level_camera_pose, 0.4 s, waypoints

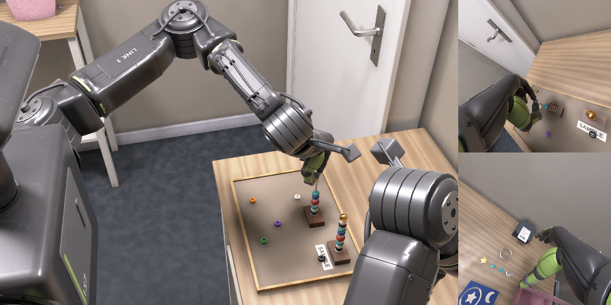R 249 548 338, 0 100 0, 99 0 17, 96, tips 15 -12 123, 21 106 124, 4 106 125, -13 107 122, -28 104 102. L 132 716 705, 0 100 0, -51 0 -86, 1, tips 18 -34 106, 19 -56 108, 7 -44 64, -10 -42 58, -22 -41 52. Base. Camera 853, -4 67 74, 100 5 0
R562637334500600500599500517096t500500500i500500500m500500500r500500500l500500500 L533679426500600500449500414001t500500500i500500500m500500500r500500500l500500500 B500500500

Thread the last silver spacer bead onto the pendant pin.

L533682426500600500449500414000t500497499i501504498r500500501l501501501
